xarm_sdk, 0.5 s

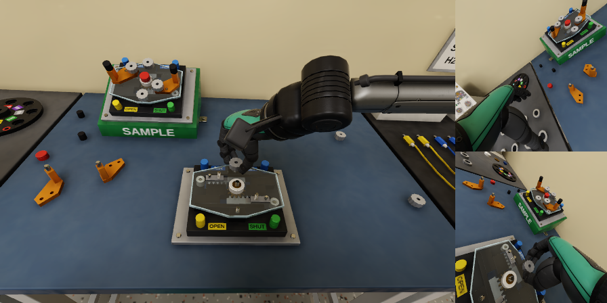R 454 -135 72, 3 2 -100, 94 35 3, 19, tips 14 29 124, 24 63 126, 6 64 126, -10 43 56, -22 41 51. L 496 346 154, 0 0 -100, -99 17 0, 96, tips 15 12 123, 21 -106 124, 4 -106 125, -13 -107 122, -28 -104 102. Base. Head -16 32. Camera 175 -24 380, 69 -23 -69, -26 -96 6
right.set_servo_cartesian([454.0, -135.4, 72.1, 178.1, -0.4, 110.7])
right.set_gripper_position(168)
right.move_thumb(14.2, 29.4, 124.2)
right.move_index(24.1, 63.0, 125.5)
right.move_middle(6.4, 63.8, 125.8)
right.move_ring(-9.7, 42.9, 55.9)
right.move_little(-21.7, 41.3, 51.2)
left.set_servo_cartesian([496.3, 345.9, 153.7, -179.9, 0.0, -99.6])
left.set_gripper_position(850)
left.move_thumb(15.0, 12.1, 123.0)
left.move_index(21.1, -105.7, 124.2)
left.move_middle(3.9, -106.4, 125.5)
left.move_ring(-12.5, -106.9, 121.5)
left.move_little(-28.1, -104.4, 102.2)
base.move(0.0, 0.0, 0.0)
head.move(-15.6, 31.9)

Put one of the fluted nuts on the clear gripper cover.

right.set_servo_cartesian([455.0, -134.8, 71.7, 178.2, -0.3, 44.3])
right.set_gripper_position(36)
right.move_thumb(15.8, 41.3, 121.2)
right.move_index(22.7, 56.3, 123.6)
right.move_middle(6.1, 56.6, 123.0)
right.move_ring(-9.9, 42.5, 56.0)
right.move_little(-21.4, 41.4, 51.2)
left.set_servo_cartesian([496.4, 345.9, 153.7, -179.9, 0.0, -99.6])
left.move_thumb(15.0, 12.0, 123.1)
left.move_middle(3.9, -106.3, 125.5)
base.move(-0.1, 0.0, 0.0)
head.move(-15.8, 31.9)
